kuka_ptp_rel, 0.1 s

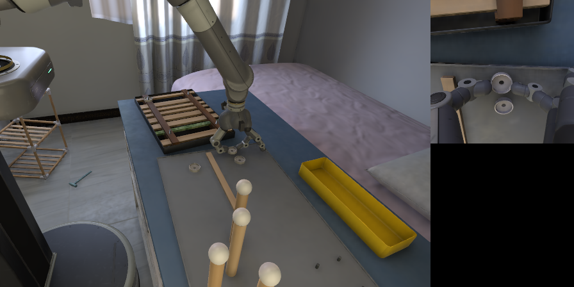R joints -6 65 -3 79 -5 38 -14, 703 48 798, 5 0 -100, 100 8 5, 30, tips 0 -29 158, 30 114 166, 0 24 160, -30 110 167. Torso joints 853. Base. Camera 406 -676 1366, 25 78 -57, 96 -25 7

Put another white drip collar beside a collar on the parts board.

GRIP(15.0)
